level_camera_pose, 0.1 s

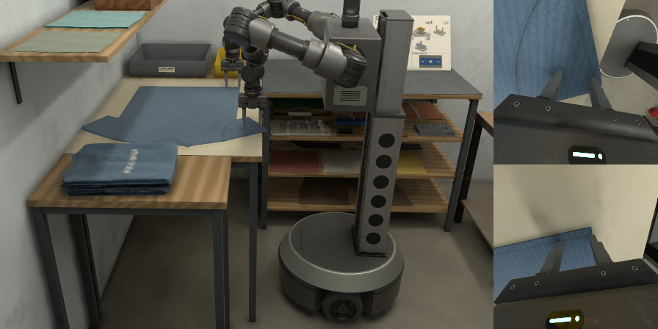R -66 777 2401, 0 100 0, 100 0 -2, 50. L 24 777 1902, 0 100 0, 100 0 -2, 50. Base. Camera 803, 0 45 89, 100 0 0
R484694850500600500600500498050 L506694726500600500600500498050 B500500500

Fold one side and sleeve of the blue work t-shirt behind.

R483696850 L506696726
